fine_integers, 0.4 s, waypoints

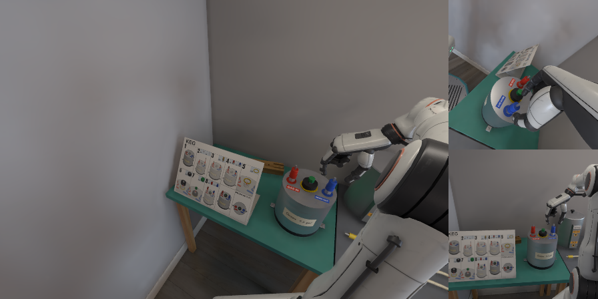R 471 -271 314, -1 2 -100, 49 87 1, 34, tips 21 27 176, 22 105 178, 9 61 105, -14 57 92, -30 55 84. Base. Camera 27 152 787, 79 -3 -61, -4 -100 0
47139,-27145,31379,-7934,-30268,-292,3440,2100,2749,17617,2163,10511,17805,855,6128,10489,-1411,5723,9197,-3036,5550,8404,0,0,0

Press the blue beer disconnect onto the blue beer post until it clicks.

47105,-27143,37155,-7926,-30241,-283,3401,2175,2729,17610,2153,10472,17800,854,6141,10571,-1413,5727,9408,-2972,5558,8395,9,3,0
